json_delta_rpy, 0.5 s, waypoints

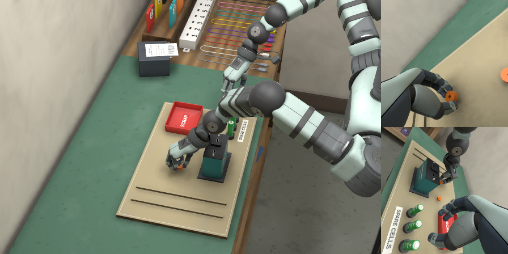R 462 -198 1000, 0 0 -100, 58 81 -1, 34, tips 12 16 104, 20 63 105, 5 62 105, -8 34 55. L 580 44 886, 0 -1 -100, -94 -34 0, 16, tips 12 -25 104, 20 -54 105, 5 -53 105, -9 -36 47. Base. Camera 265 1357 2236, 16 -73 -66, -97 -23 2

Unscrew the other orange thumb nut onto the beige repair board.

{"right": {"position": {"x": -0.1, "y": 0.0, "z": 0.0}, "grip": 0.43, "thumb": {"thumb_x": 0.2, "thumb_y": 0.4, "thumb_z": 0.0}, "index": {"index_x": 0.0, "index_y": -0.5, "index_z": 0.0}, "middle": {"middle_x": 0.0, "middle_y": 0.1, "middle_z": 0.0}, "ring": {"ring_x": 0.0, "ring_y": 0.0, "ring_z": 0.1}}, "left": {"position": {"x": -0.6, "y": -0.4, "z": -10.2}, "rotation": {"roll": -0.1, "pitch": -0.1, "yaw": 0.0}, "grip": 0.01, "thumb": {"thumb_x": 1.1, "thumb_y": -7.3, "thumb_z": -1.5}, "index": {"index_x": -1.0, "index_y": 5.2, "index_z": -1.3}, "middle": {"middle_x": 0.0, "middle_y": 2.2, "middle_z": -0.6}, "ring": {"ring_x": 0.0, "ring_y": 0.0, "ring_z": -0.1}}, "base": {"forward": -0.2, "left": -0.1, "turn_left": 0.0}}
